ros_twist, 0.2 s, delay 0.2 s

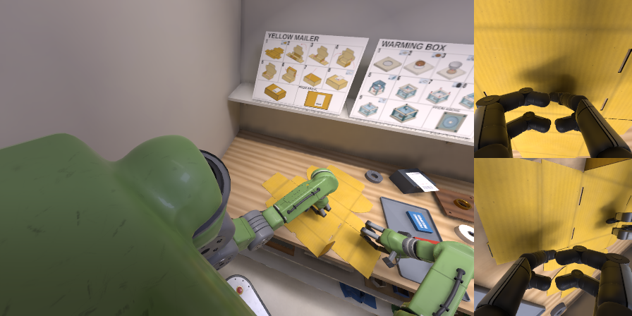R 630 -67 47, 13 51 -85, -17 86 49, 0, tips 0 0 147, 18 11 108, -18 11 108, -18 -11 108. L 586 142 18, 21 -5 -98, -6 100 -6, 0, tips 0 0 146, 18 -11 108, -18 -11 108, -18 11 108. Base. Head 54 46. Camera 77 65 740, 40 56 -72, 81 -58 0

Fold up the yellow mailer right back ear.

right_twist: {linear: {x: 0.043, y: -0.011, z: -0.008}, angular: {x: 0.00, y: 0.00, z: -0.03}}
right_gripper: {position: 0.000}
right_thumb: {thumb_x: 0.000, thumb_y: 0.000, thumb_z: 0.000}
right_index: {index_x: 0.000, index_y: 0.000, index_z: 0.000}
right_middle: {middle_x: 0.000, middle_y: 0.000, middle_z: 0.000}
right_ring: {ring_x: 0.000, ring_y: 0.000, ring_z: 0.000}
left_twist: {linear: {x: 0.000, y: 0.000, z: 0.000}, angular: {x: 0.00, y: 0.00, z: 0.00}}
left_gripper: {position: 0.002}
left_thumb: {thumb_x: 0.000, thumb_y: 0.000, thumb_z: 0.000}
left_index: {index_x: 0.000, index_y: 0.000, index_z: 0.000}
left_middle: {middle_x: 0.000, middle_y: 0.000, middle_z: 0.000}
left_ring: {ring_x: 0.000, ring_y: 0.000, ring_z: 0.000}
cmd_vel: {linear: {x: 0.000, y: 0.000}, angular: {z: 0.00}}
head: {pan: 0.00, tilt: 0.00}
